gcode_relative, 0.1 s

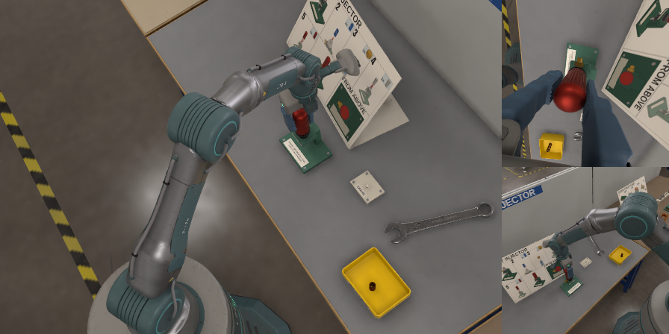R 520 392 171, -1 1 -100, 99 14 0, 38. Base. Camera 347 -415 1680, -1 43 -90, 94 -31 -16

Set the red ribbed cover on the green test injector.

G91 G1 X-1.2 Y-3.5 Z-0.1 A0.0 B0.0 C-11.5 S28.8
